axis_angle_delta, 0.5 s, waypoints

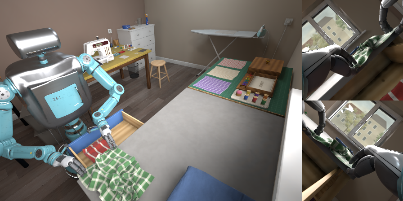R 576 -183 784, 65 17 -74, 72 18 67, 14, tips 15 35 124, 21 66 126, 3 61 126. L 578 4 783, 66 -16 -74, -72 18 -68, 13, tips 15 -35 124, 21 -62 126, 4 -64 127. Base. Camera 1112 -224 1461, -54 61 -58, 78 63 -7

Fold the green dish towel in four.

right position: 0.3 0.1 0.0; rotation: 0.50 0.85 0.17 0.2; gripper: 0.0; thumb: 0.5 3.9 -2.1; index: -0.1 -2.9 -1.2; middle: 0.2 -1.5 -0.8
left position: 0.3 0.0 0.0; rotation: 0.19 0.98 0.07 0.4; gripper: 0.0; thumb: 0.0 -0.8 0.0; index: 0.0 0.5 -0.1; middle: 0.0 0.3 -0.1
